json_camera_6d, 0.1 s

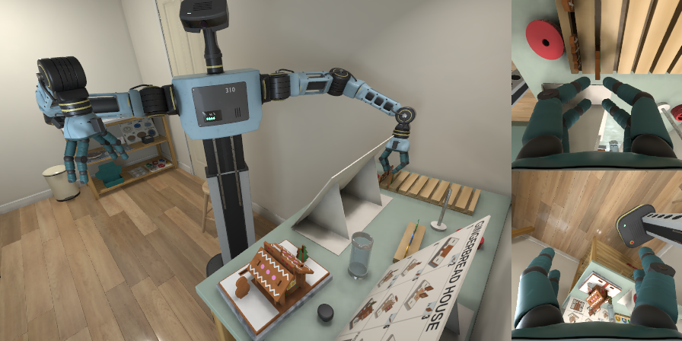R -400 -13 633, 8 89 45, 27 -46 85, 112, tips 19 -66 131, 19 66 131, -19 66 131, -19 -66 131. L 569 -7 1031, -7 94 32, 70 28 -66, 16, tips 19 16 131, 19 -17 131, -19 -16 131, -19 16 131. Base. Camera 606, -8 -89 -45
{"right": {"position": [-0.400, -0.013, 0.633], "rotation": [-0.960, -0.055, 0.273, 0.268, -0.457, 0.848], "gripper": 0.112, "thumb": [0.019, -0.066, 0.131], "index": [0.019, 0.066, 0.131], "middle": [-0.019, 0.066, 0.131], "ring": [-0.019, -0.066, 0.131]}, "left": {"position": [0.569, -0.007, 1.031], "rotation": [0.715, -0.178, 0.676, 0.695, 0.280, -0.662], "gripper": 0.016, "thumb": [0.019, 0.016, 0.131], "index": [0.019, -0.017, 0.131], "middle": [-0.019, -0.016, 0.131], "ring": [-0.019, 0.016, 0.131]}, "base": [0.000, 0.000, 0.000]}

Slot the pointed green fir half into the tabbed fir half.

{"right": {"position": [-0.400, -0.014, 0.633], "rotation": [-0.960, -0.054, 0.274, 0.268, -0.458, 0.848], "gripper": 0.112, "thumb": [0.019, -0.066, 0.131], "index": [0.019, 0.066, 0.131], "middle": [-0.019, 0.066, 0.131], "ring": [-0.019, -0.066, 0.131]}, "left": {"position": [0.570, 0.003, 1.035], "rotation": [0.716, -0.180, 0.674, 0.694, 0.279, -0.663], "gripper": 0.016, "thumb": [0.019, 0.016, 0.131], "index": [0.019, -0.016, 0.131], "middle": [-0.019, -0.015, 0.131], "ring": [-0.019, 0.016, 0.131]}, "base": [0.000, 0.000, 0.000]}
